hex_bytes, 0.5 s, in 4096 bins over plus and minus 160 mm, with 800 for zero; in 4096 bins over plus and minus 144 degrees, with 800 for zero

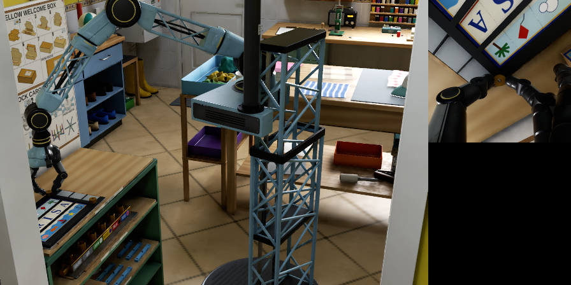R -606 923 1730, 0 100 0, -91 0 -42, 18, tips 0 -21 176, 30 101 174, 0 20 178, -30 101 173. Base. Camera 978, 0 40 92, 100 1 0

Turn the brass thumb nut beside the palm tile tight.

7F37F38068007FCB23FAA800800800800800800800800800800800800800800800
